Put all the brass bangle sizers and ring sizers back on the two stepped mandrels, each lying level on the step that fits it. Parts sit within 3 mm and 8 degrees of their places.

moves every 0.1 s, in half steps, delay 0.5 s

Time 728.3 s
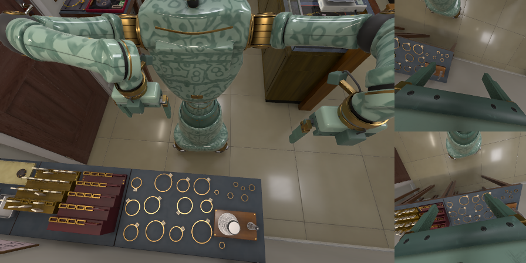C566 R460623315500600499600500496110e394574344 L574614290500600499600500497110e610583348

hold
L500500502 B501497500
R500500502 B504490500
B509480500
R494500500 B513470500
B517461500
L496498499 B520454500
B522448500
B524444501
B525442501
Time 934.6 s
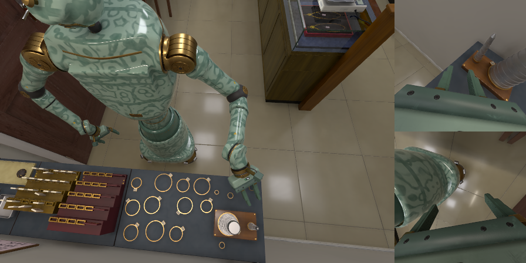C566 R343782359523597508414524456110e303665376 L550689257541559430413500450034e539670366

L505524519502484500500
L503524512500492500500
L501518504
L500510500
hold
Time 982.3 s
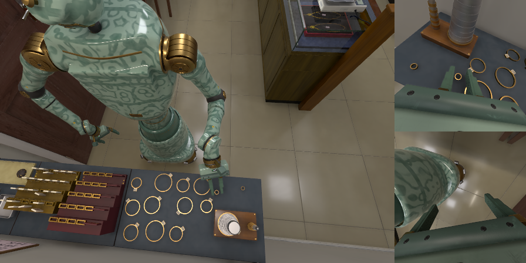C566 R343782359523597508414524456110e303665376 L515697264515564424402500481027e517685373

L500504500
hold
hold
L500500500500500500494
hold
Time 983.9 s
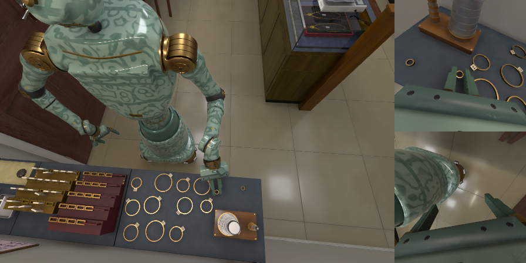C566 R343782359523597508414524456110e303665376 L515702263515564425402500481017e516685375

L561432466500506500500e556464453
L566434459500506500500e555460449
L564436453500504500500e550456446
L557436446500504500500e542456440
L549438440500504500500e535456433
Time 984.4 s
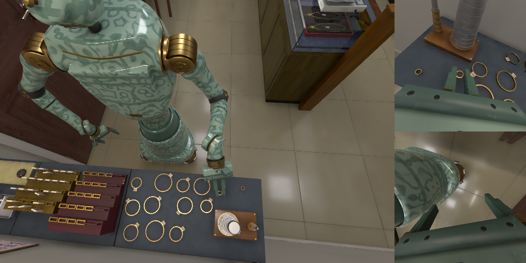C566 R343782359523597508414524456110e303665376 L519692261514564424402500483017e521684370

L540450436500504500500e523460434
L534462438e511466439
L528480449e503476454
L523496461498502499500e496488468
L515506478
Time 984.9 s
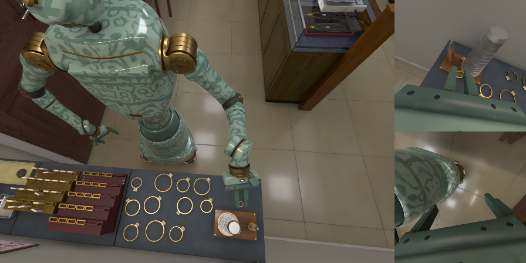C566 R343782359523597508414524456110e303665376 L536674250510564424401500487017e535673356

L508512490500500500500
hold
L500502500
hold
hold
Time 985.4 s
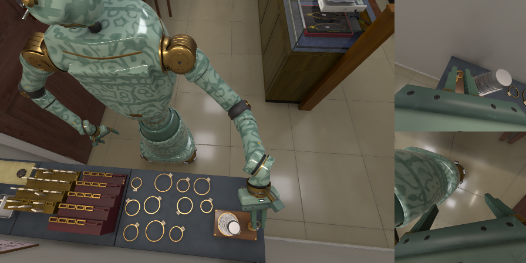C566 R343782359523597508414524456110e303665376 L545666235508564424400500490017e538664341

hold
L499510496
L498522492
L499528494
L500530498
L500526500
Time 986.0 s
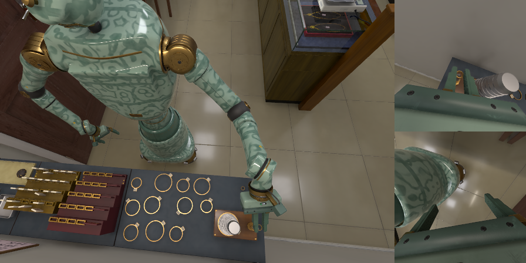C566 R343782359523597508414524456110e303665376 L546668234508564424400500490017e537665341

L500522502
L500518502
L500516500
L500514500
L500510502e492508502
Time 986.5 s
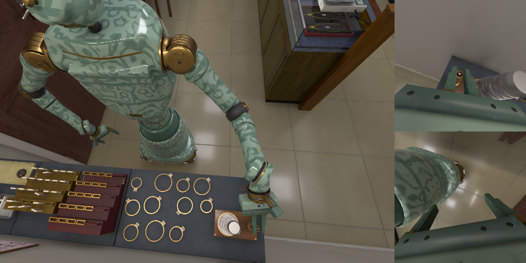C566 R343782359523597508414524456110e303665376 L546674232508564424400500490017e536666341

L500506502
hold
hold
hold
hold
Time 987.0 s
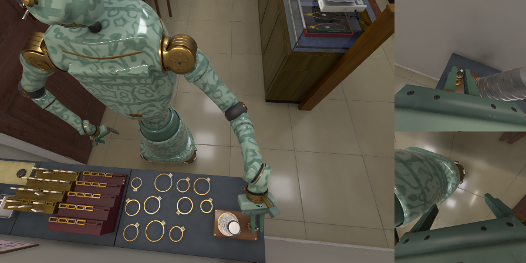C566 R343782359523597508414524456110e303665376 L546679232508564424400500490017e535668342

L500500500500500500510
L500500500500500500508
hold
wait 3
L498494515
L496490534
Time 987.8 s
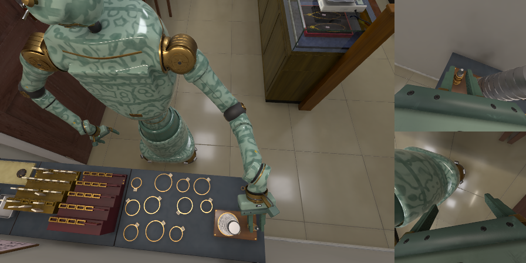C566 R343782359523597508414524456110e303665376 L546679232508564424400500490025e534669343

L495490563500498500500e512510555
L493496586500494500500e507518577
L492516597500488500500e494528590
L494538597500484500500e476534593
L497550585500482500500e464536587
L498554575500484500500e458532577
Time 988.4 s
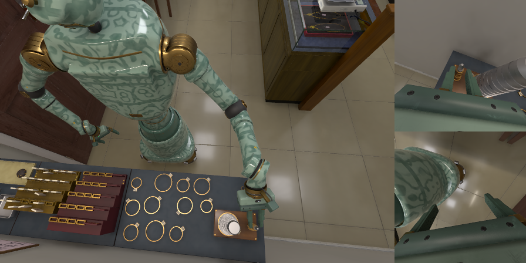C566 R343782359523597508414524456110e303665376 L545678237508564424401500490025e535669346

L497552554500488500500e461524557
L498546533502492500500e470516536
L500536515e482510519
L501524504e489506507
L500512500
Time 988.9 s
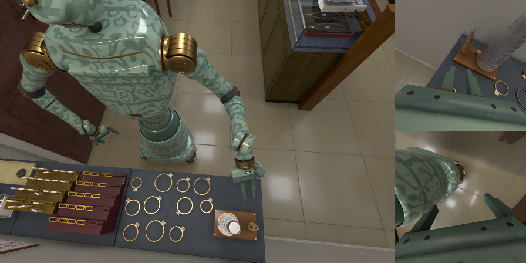C566 R343782359523597508414524456110e303665376 L544686261517564425403500478025e532676368

hold
hold
hold
hold
L500508502
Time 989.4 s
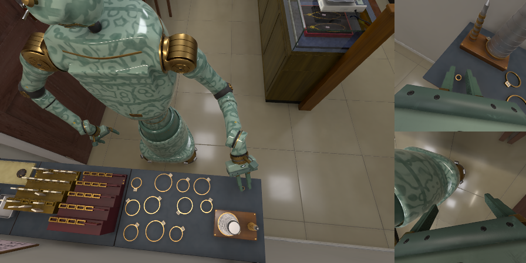C566 R343782359523597508414524456110e303665376 L543695268521564426404501473025e525680378

L499516502
L498520500
L500520500
L500518500
L500514500
L500508500
hold
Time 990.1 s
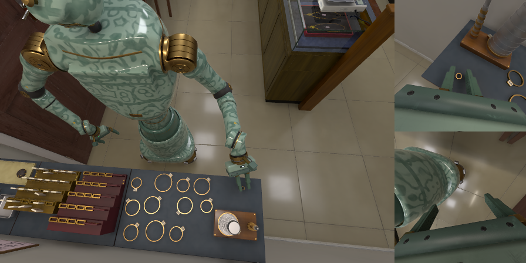C566 R343782359523597508414524456110e303665376 L543698268521564426404500473025e524681378

hold
L500500500500500500494
hold
hold
L500500500500500500494
